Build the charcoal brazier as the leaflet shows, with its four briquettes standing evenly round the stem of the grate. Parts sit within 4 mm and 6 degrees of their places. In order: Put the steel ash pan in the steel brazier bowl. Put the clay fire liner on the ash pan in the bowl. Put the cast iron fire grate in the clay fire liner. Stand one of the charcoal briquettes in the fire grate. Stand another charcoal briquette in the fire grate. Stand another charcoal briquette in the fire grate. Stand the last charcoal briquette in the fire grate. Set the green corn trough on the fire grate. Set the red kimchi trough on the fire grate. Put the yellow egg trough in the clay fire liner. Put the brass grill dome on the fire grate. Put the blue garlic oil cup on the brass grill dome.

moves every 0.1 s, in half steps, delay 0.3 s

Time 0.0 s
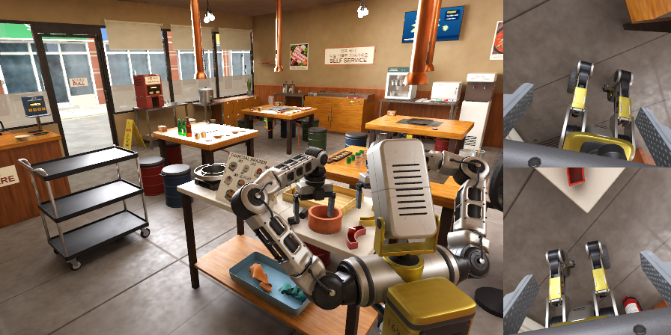C518 R611631522500600500598500521110e676588493 L548626490500600500598500521110e495586443

hold
R500496500 L500496500
R500488500e500488500 L500488500e500488500
R500474500e500474500 L500474500e500474500
R500462500e500462500 L500464500e500462500
R500454500e500458500 L500454500e500458500
R500448500e498456500 L500448500e502456500
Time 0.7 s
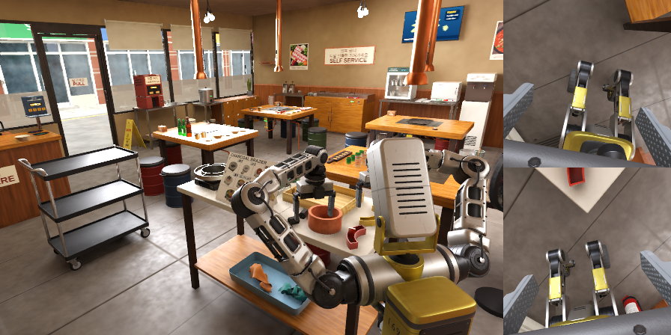C518 R610629522500600500598500521110e676587493 L548624490500600500598500521110e495585443

R500452500e498456500 L500452500e502456500
R500456500e498456500 L500454500e502456500
R500458500e500458500 L500456500e500458500
R500460500e500458500 L500460500e500458500
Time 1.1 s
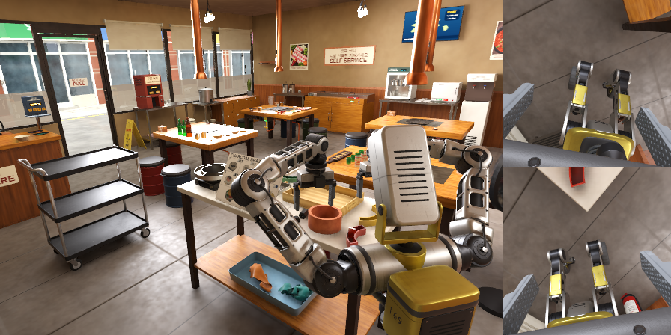C518 R611618522500600500598500521110e675576493 L548612490500600500598500521110e496574443

R500460500e500458500 L500462500e500458500
R500460500e500458500 L500460500e500458500
R500458500e500458500 L500458500e500458500
R500458500e500458500 L500458500e500458500
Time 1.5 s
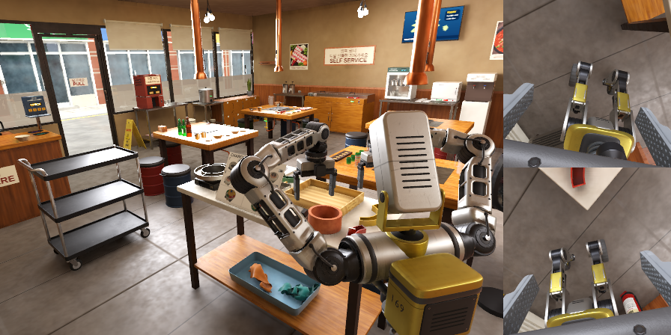C518 R611609522500600500598500521110e675567493 L548603490500600500598500521110e496564443

R500460500e500458500 L500460500e500458500
R500458500e500458500 L500458500e500458500
R500458500e500458500 L500460500e500458500
R500460500e500460500 L500460500e500460500
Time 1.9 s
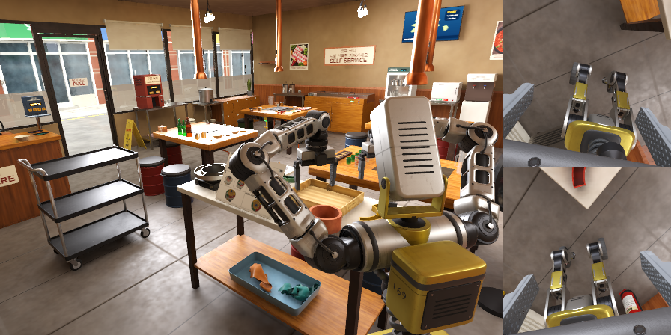C518 R611600522500600500598500521110e675558493 L548594490500600500598500521110e496555443

R500468500e502462502 L500466500e498462500
R500478500e503468503 L500476500e496468501
R500490500 Le498482502
hold
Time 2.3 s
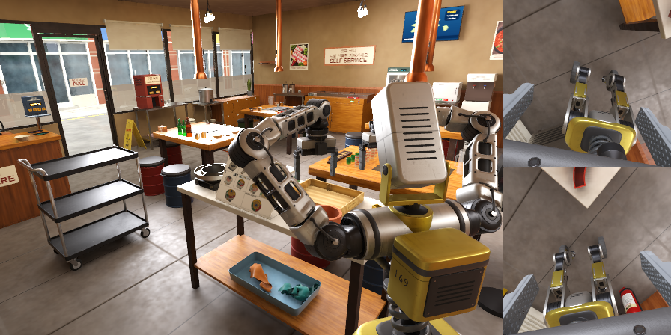C518 R611591522500600500598500521110e675550493 L548586490500600500598500521110e496547443

hold
hold
hold
R500486500500500500460 L500498500
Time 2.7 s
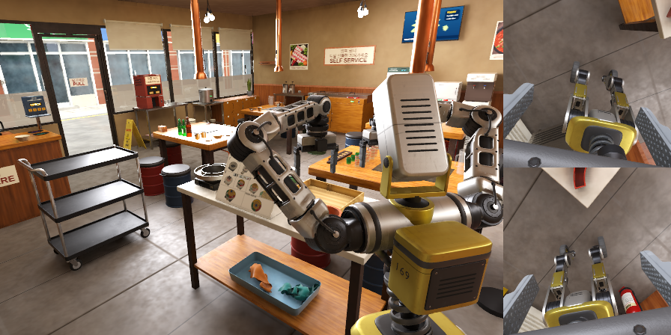C518 R611590522500600500598500521110e676547493 L548585490500600500598500521110e495545443

R500472500500500500460
R500460500500500500460
R500454500500500500465
R498460500
R500472500
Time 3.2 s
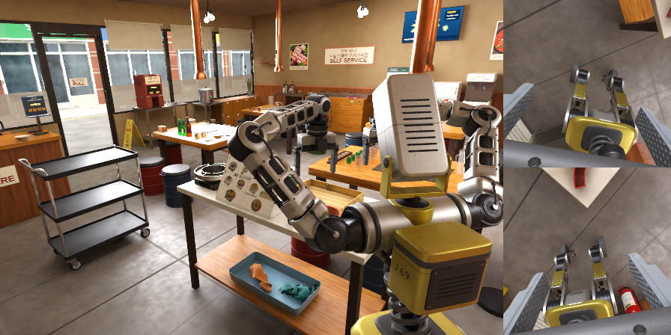C518 R611587522500600500598500521071e675547493 L548585490500600500598500521110e495544443

R500486500
R500496500
hold
hold
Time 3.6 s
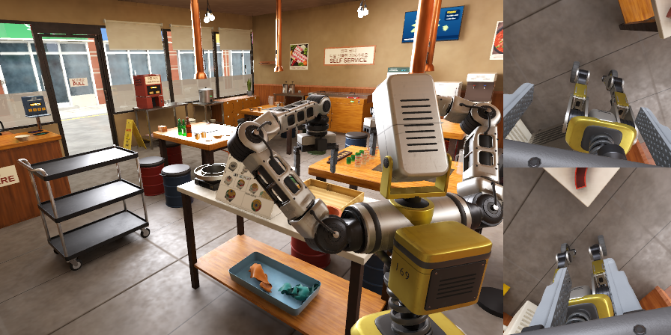C518 R611579522500600500598500521036e673545492 L548585490500600500598500521110e495544443

L500500502506502501500
L499500504514504503500
L499498506526508504500e482512490
L498498508536512506500
L498498510539514507500e474520480
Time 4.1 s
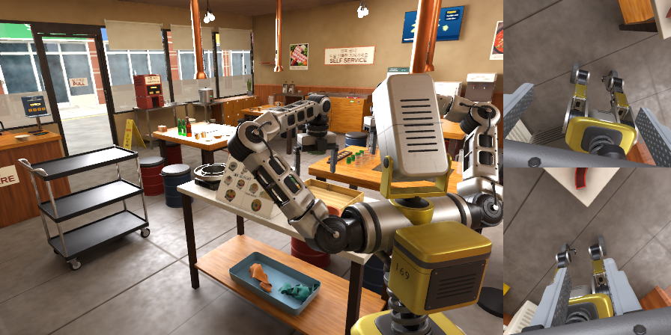C518 R611579522500600500598500521036e673545492 L548585491499600503598500520110e495545442

L502496511542514505500e471526483
L502496511538514503500e472524486
L500496508530512503500
L499498504522508501500
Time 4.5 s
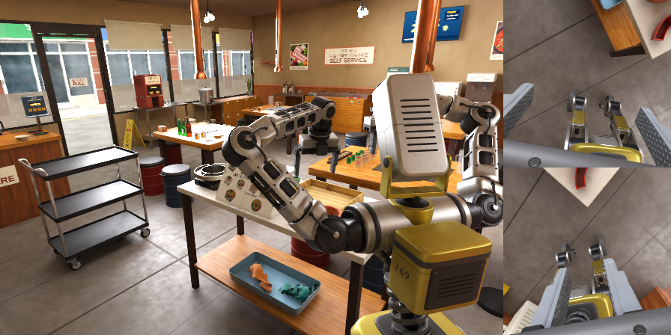C518 R611579522500600500598500521036e673545492 L548584492497597525599500513110e491547439

L502498502514504501500e489512495
hold
L500500502502500500500
hold
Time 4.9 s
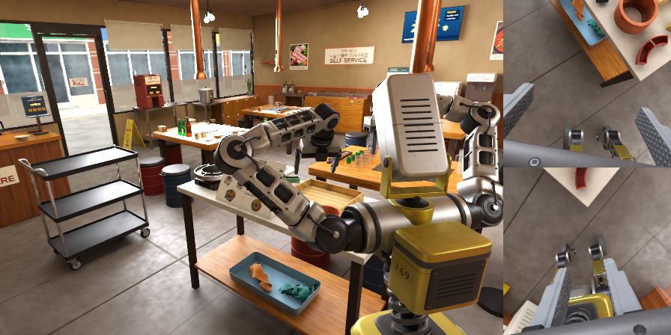C518 R610579522500600500598500521036e673545492 L548584494498588547600500504110e486551436

hold
hold
B502500505
B506500513
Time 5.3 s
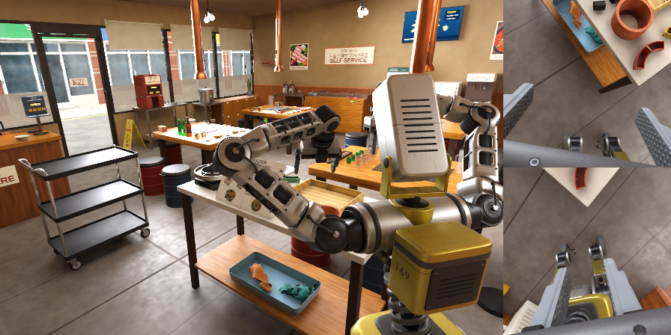C518 R611579522500600500598500521036e673545492 L548584494498586550600500504110e485552436

B510500523
B514500532
R498500502 B518501541
B521501549
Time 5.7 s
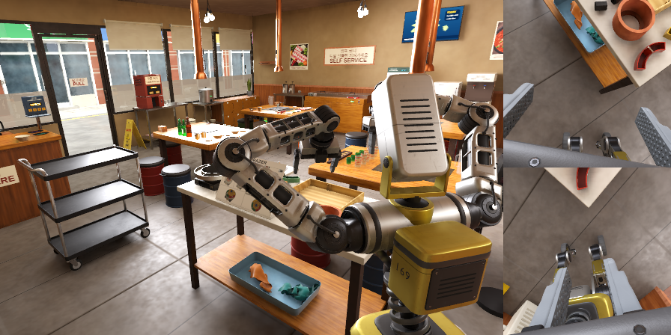C518 R609579523500600500597500522036e671545494 L547583494497586550600500505110e485552435

L498502500 B524501557
B527502563
L498500500 B530502569
B532502574
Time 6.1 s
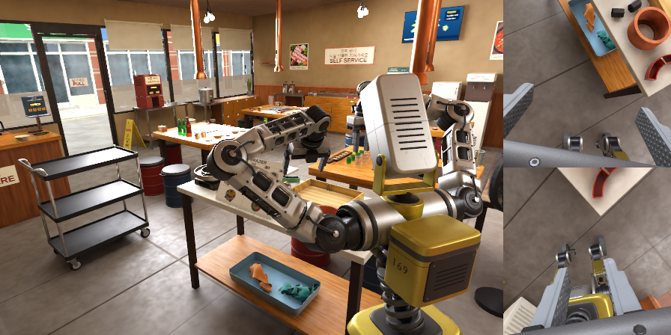C518 R592579531500600500593500536036e656545514 L535584494490587549598500519110e481552426

B533502578
R498500500 B534503580
B535503582
B536503582
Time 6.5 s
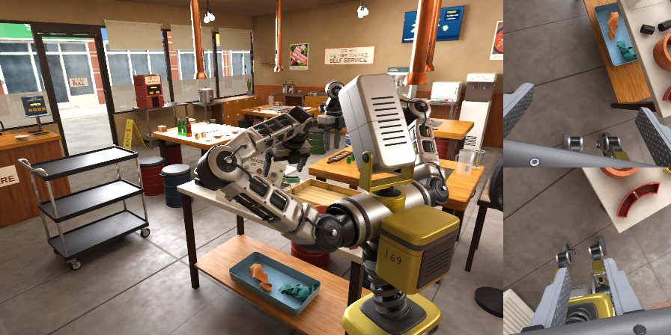C518 R565579540500600500584500554036e630545537 L517584492480587546592500539110e479552413

B535502582
B534502580
B533502577
B531503573
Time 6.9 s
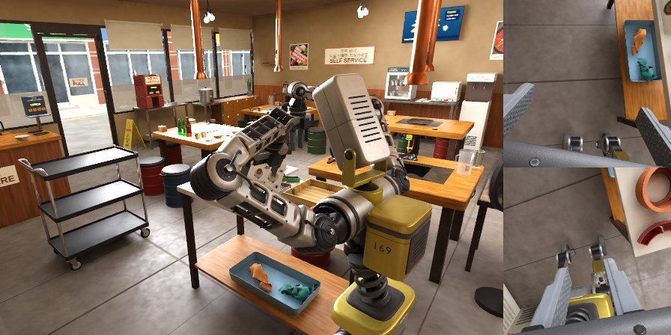C518 R532579543500600500568500573036e596545556 L497584484470587540580500560110e479552399

B529502568
B527502562
B524501555
R502500500 B520501548
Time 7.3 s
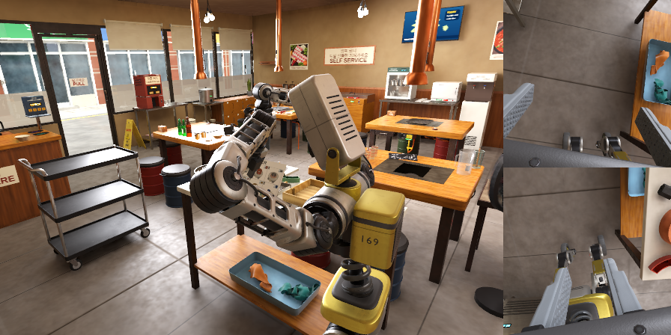C518 R502579538500600500550500587036e562545564 L481584472462587532564500577110e483552386

R502500500 L502500500 B517500540
B513500531
B509500521
B505500511
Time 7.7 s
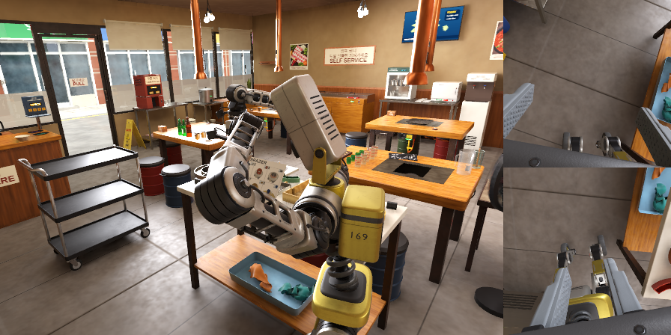C518 R482579530500600500536500593036e539545566 L472584462457587526551500586110e487552378

R504500501 L502498500
hold
hold
hold
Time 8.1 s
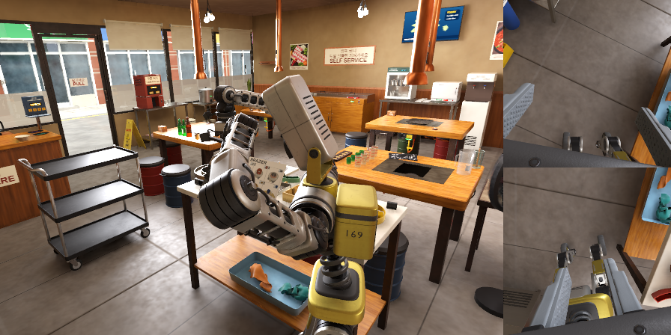C518 R475579527500600500530500595036e533545566 L469584459456587523546500589110e488552376

hold
B501500499
B505500497
B511500493
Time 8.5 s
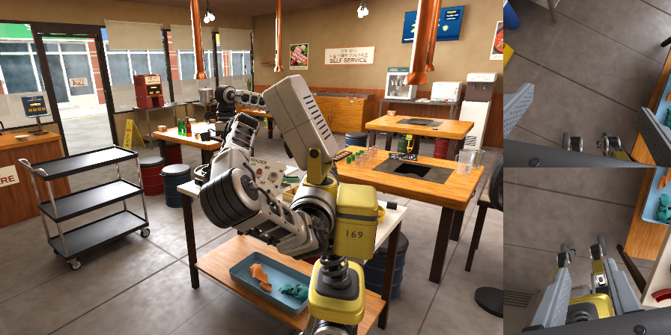C518 R476579527500600500531500595036e533545567 L469584459456587523546500589110e488552376

B518500488
B524500483
B530499479
B535499476
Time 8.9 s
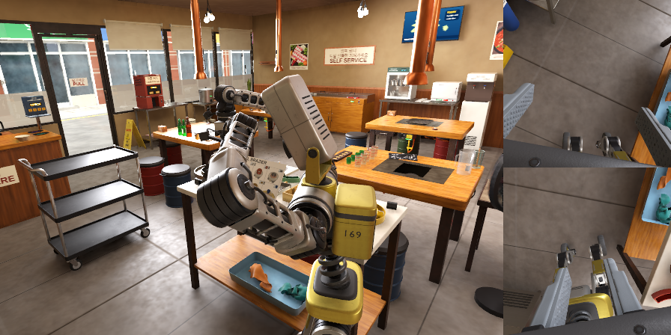C518 R475579529500600500531500595036e532545568 L467583460456586524547500588110e485552378

B540499472
B546499468
R500500502 B551498465
B555498462
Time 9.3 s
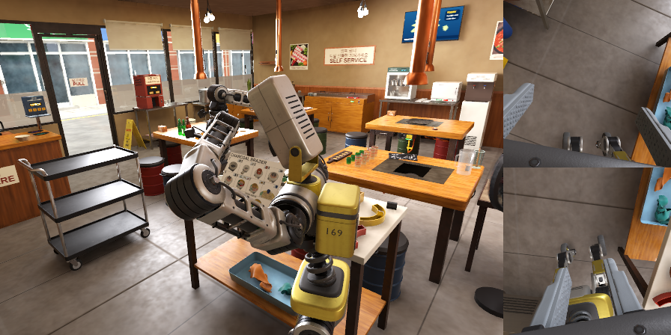C518 R466579539500600500538500593036e524545575 L453583472457586527553500585110e462552389

L499500504 B559498459
B563498456
B566497454
B568497453
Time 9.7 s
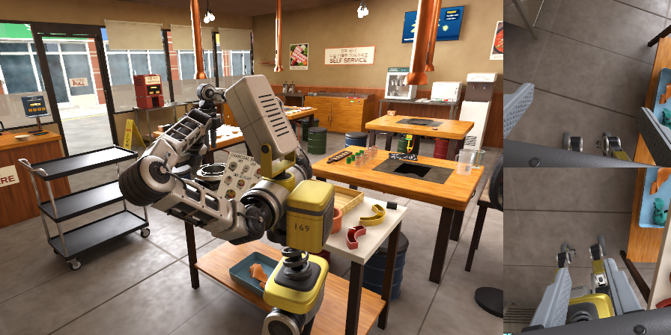C518 R455579554500600500546500589036e518545583 L436584488460587531561500579110e441552403

B570497451
B572497450
B574496449
B575496449
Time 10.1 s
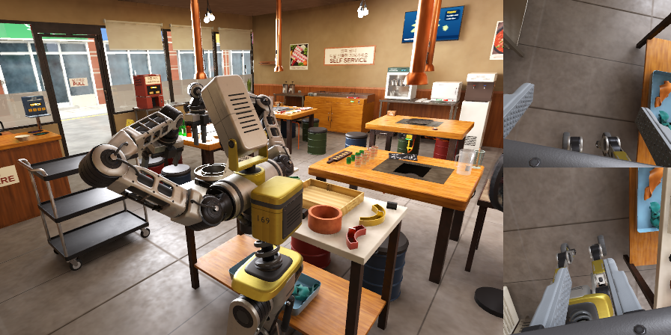C518 R441579577500600500558500581036e508545598 L414583515465587536571500570110e407552430

B574496448
B574497448
B573497449
B572497451
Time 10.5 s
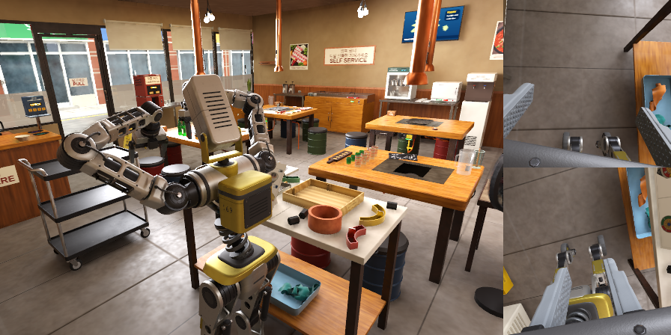C518 R430579606500600500570500572036e499545616 L393583548471587541581500559110e374552465

B569497452
B567497453
R502500498 B564497455
B561497458
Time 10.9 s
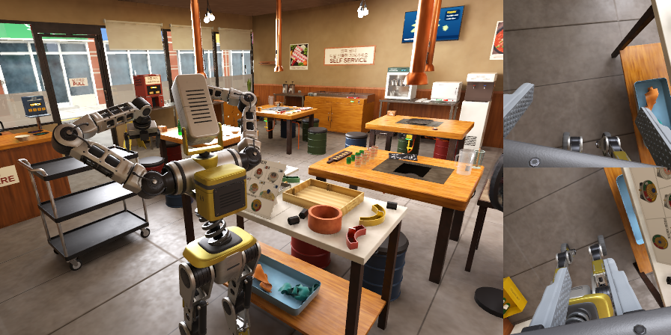C518 R423579635500600500580500560036e493545634 L378584583477587544589500546110e346552505

B556498461
B552499464
B548499467
B543499470
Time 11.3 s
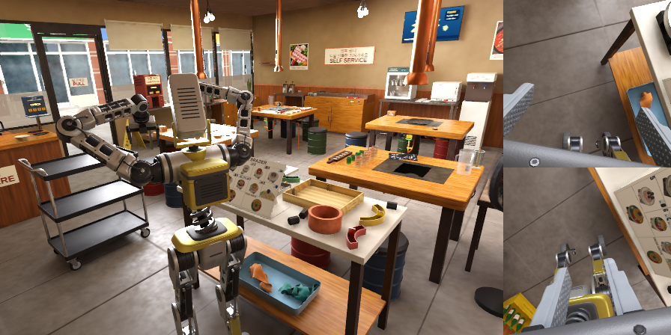C518 R421579662500600500587500549036e490545652 L370584617483587547594500533110e327552543

R500500500 B537499474
B532499478
B526499482
L498500498 B520500486
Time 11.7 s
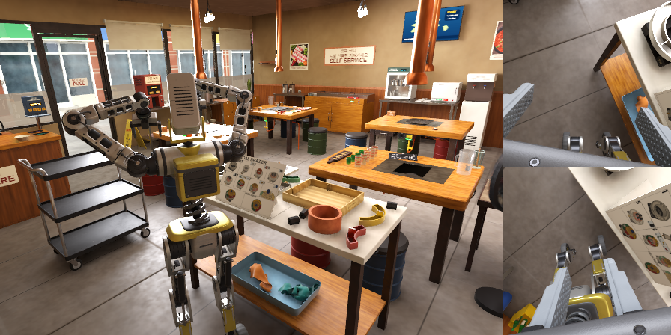C518 R422579682500600500592500540036e489545665 L366584642488587549597500524110e316552573

B514500490
B508500495
hold
hold
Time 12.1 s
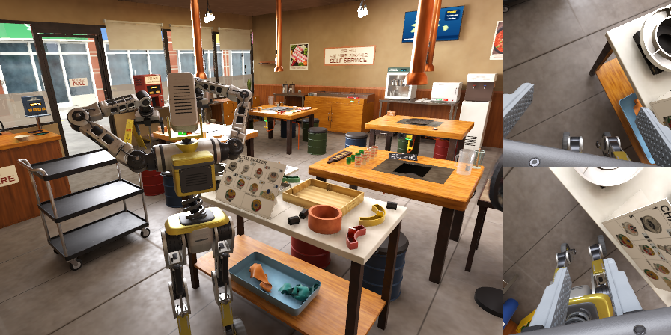C518 R423579694500600500594500534036e489545673 L365584658491587549598500518110e311552592

hold
R498500500
hold
hold
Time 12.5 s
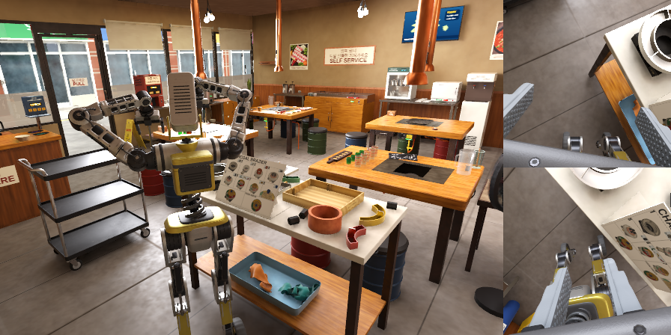C518 R424579695500600500594500534036e489545674 L365584659491587549598500517110e311552593

hold
R502498511500508500500
R503496525500518500500
R504502544500530500500
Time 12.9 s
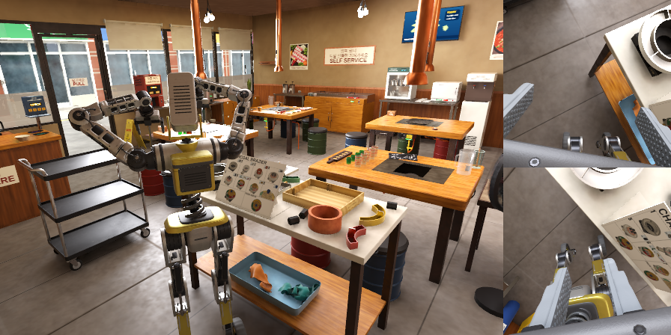C518 R423579695500600500594500534036e489545674 L365584659491587549598500517110e311552593

R509510559500542500500
R516516575500554500500
R524522585500564500500e489508512
R531526589500566500500e491510512
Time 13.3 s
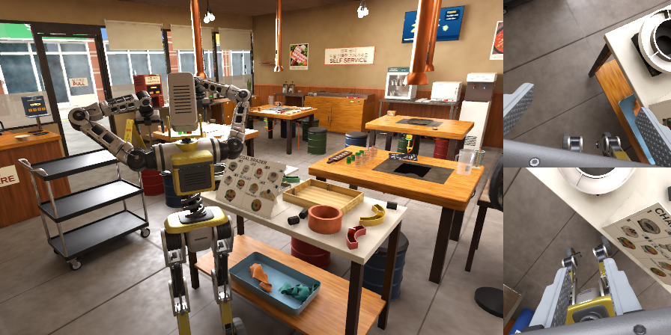C518 R424579703500600500599500513036e487546675 L365584659491587549598500517110e311552593

R538528586502568500500e493514515
R545530584502568500500e496518516
R550532579502568500500e500518518
R555532574500566500500
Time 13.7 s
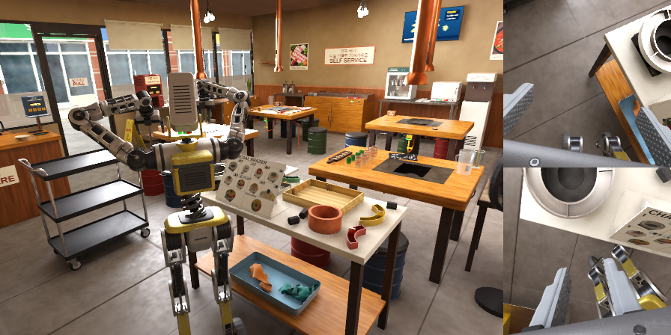C518 R430584719500600499596500472036e486547677 L365584659491587549598500517110e311552593

R562534571500566500500
R567536566500568498500
R570536561502568498500
R576536554502568500500e520532519
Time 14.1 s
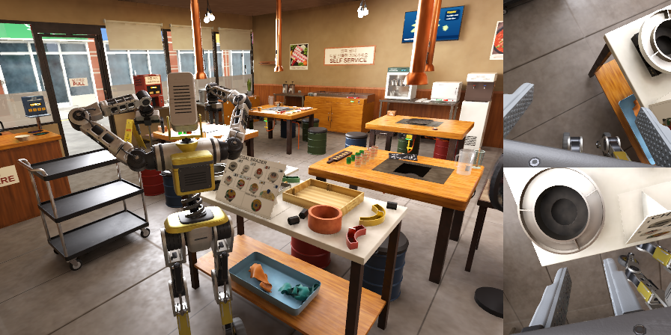C518 R443592738499600500565500424036e486553682 L365583659491587549598500517110e311552593

R579536549500566500500e526540520
R583538543500566500500e527538516
R586540538500568498500
R587542532500568498500
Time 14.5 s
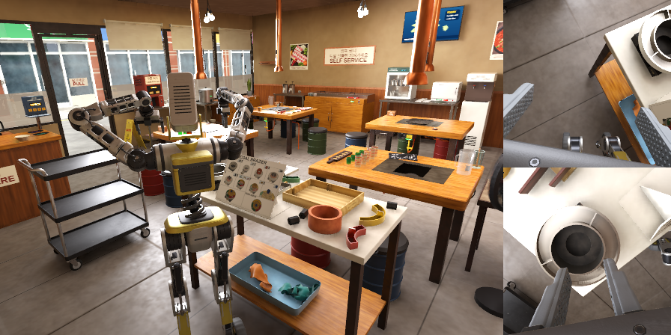C518 R457598749500600500526500403036e488558685 L365584659491587549598500517110e311552593

R588542526502568500500e538532506
R592544521502568500500e542536503
R595544513500566500500e541534499
R593544507500566500500e542528495
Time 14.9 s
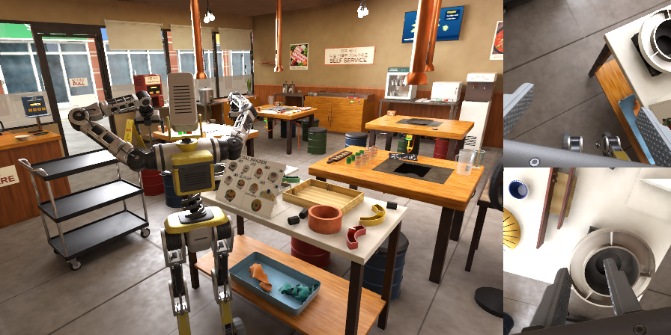C518 R475607756500600500476500403036e493565688 L365584659491587549598500517110e311552593

R592546500500568498500e545526490
R594550492500568498500e553532485
R593552486500568500500
R593554480500568500500
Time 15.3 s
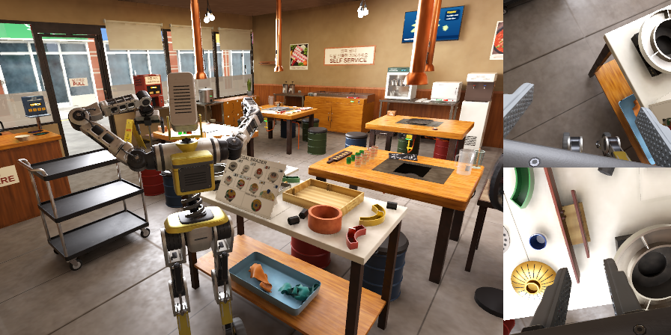C518 R495617759500600500432500426036e502572688 L365583659491587549598500517110e311552593

R590556475500566500500
R587558468500566500500e559538466
R586562462500568500500e560540460
R584568455500568500500e560540454
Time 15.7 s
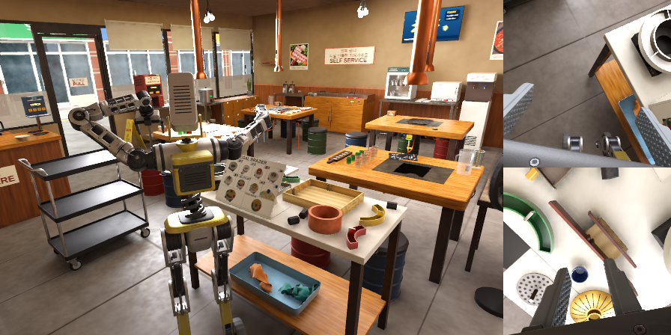C518 R515628755500600500405500469036e513579684 L365584659491587549598500517110e311552593

R579572450500568500500e556542451
R573578449500566500500e548536449
R567584447500560500500e542532452
R554584453500550500500e534534458
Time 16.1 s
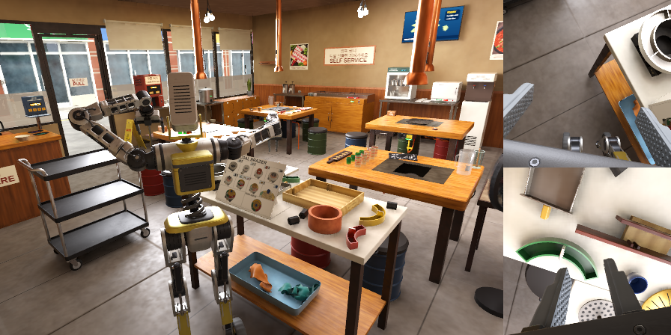C518 R533642747500600500402500518036e526587676 L365583659491587549598500517110e311552593

R540582460500540500500
R525572473500528500500
R514560483500516500500
R506544491500508500500
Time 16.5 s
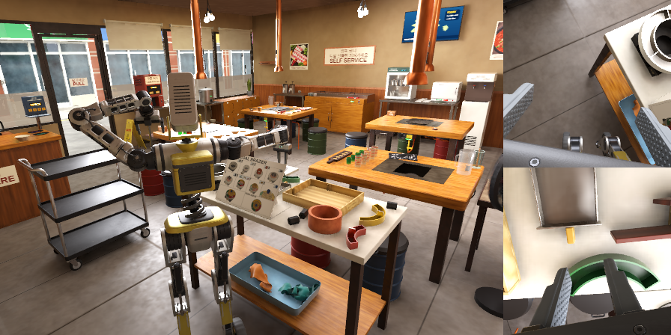C518 R546660736500600500418500557036e535595666 L365584659491587549598500517110e311552593

R505528497500504498500
R502514500
R500504500500500500500
hold
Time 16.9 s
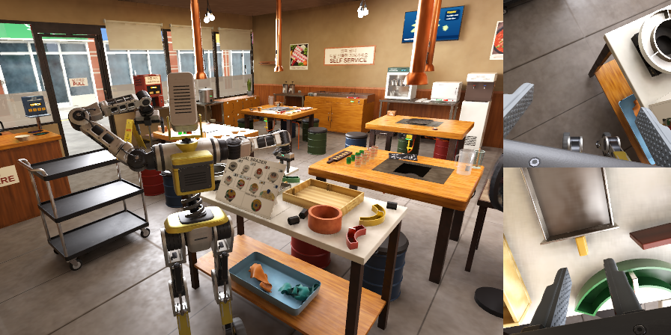C518 R549672733500600500425500566036e537598664 L365583659491587549598500517110e311552593

hold
R499510496
R498524491500502500500
R499544487
R499556487500504500500
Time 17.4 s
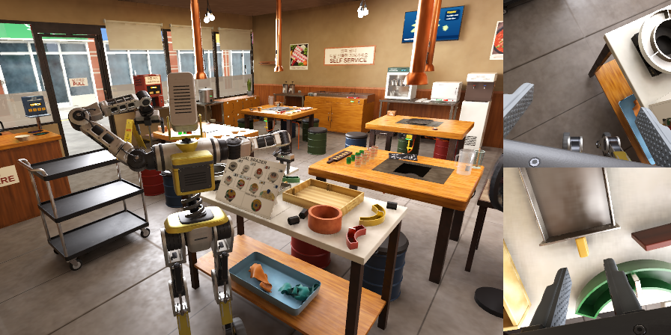C518 R549673733500600500425500566036e536598664 L365584659491587549598500517110e311552593

R498560489
R499556494
R500548498
R500540500
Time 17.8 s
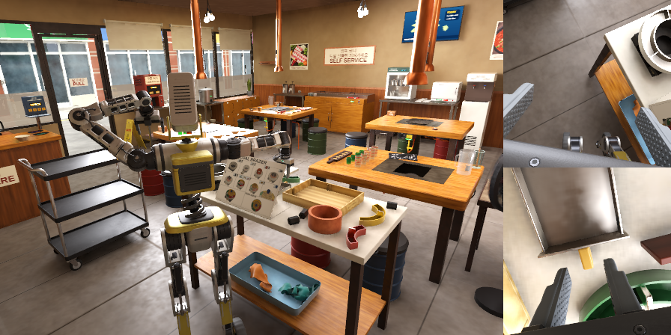C518 R549683730500600500427500568036e536600665 L365584659491587549598500517110e311552593

R500528502
R500518502
R500510500
hold
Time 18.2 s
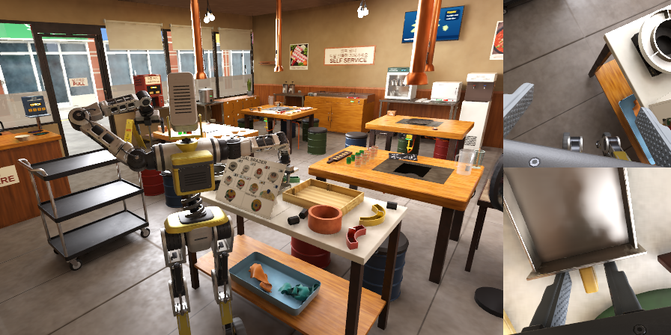C518 R549692729500600500426500568036e534602668 L365584659491587549598500517110e311552593

R500500500
R500498500500500500464
hold
R500500500
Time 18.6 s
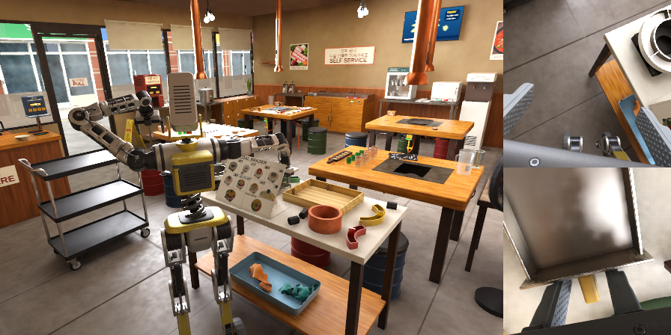C518 R549695730500600500426500568036e533603669 L365584659491587549598500517110e311552593

hold
hold
hold
R500486500
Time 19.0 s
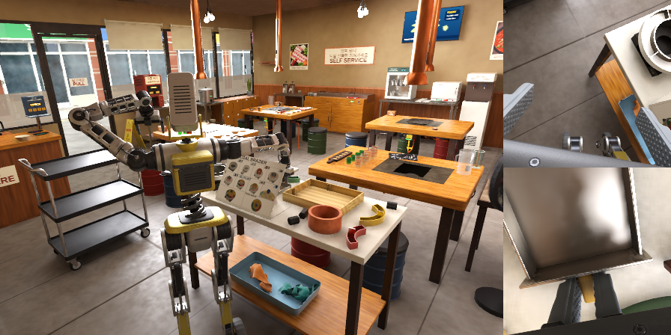C518 R549694729500600500426500568014e533603669 L365584659491587549598500517110e311552593

R500468502
R495442505500496502500
R484420509500490502500
R465408521500474500500
R443408534500456500500
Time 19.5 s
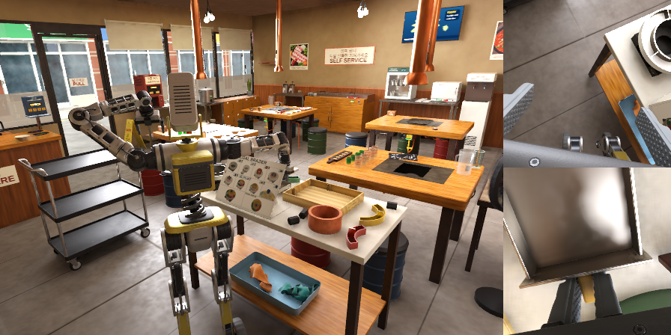C518 R549688730500600500426500567014e535601666 L365584659491587549598500517110e311552593

R424418544498442500500
R412434546498436502500
R406448544500432502500
R404456542500432500500
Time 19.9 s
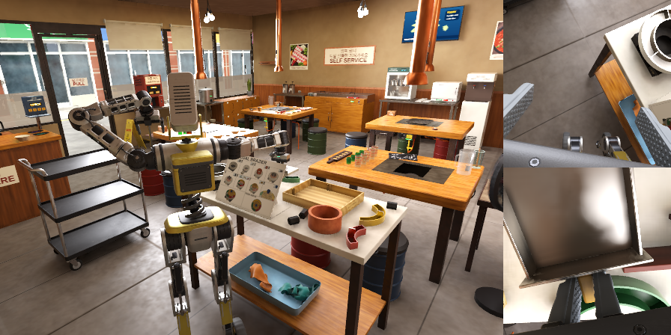C518 R538669737500600501409500542014e535598666 L365584659491587549598500517110e311552593

R401464537500432500500
R400470533498432502500
R401474529498432502500
R400478525500434500500
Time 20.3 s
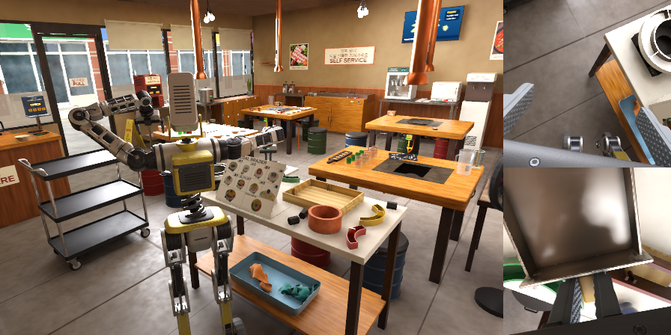C518 R520660745500600501400500499014e530595673 L365583659491587549598500517110e311552593

R398480518500434500500
R398484514498432500500
R397486512498432500500
R398488508500432500500e448484531
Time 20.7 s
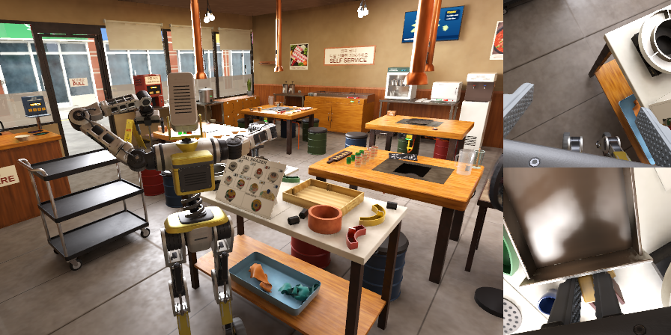C518 R499655751500600500413500450014e521592681 L365584659491587549598500517110e311552593

R397490501500432500500
R398490498500432500500
R399494494498432500500
R400496490500432500500
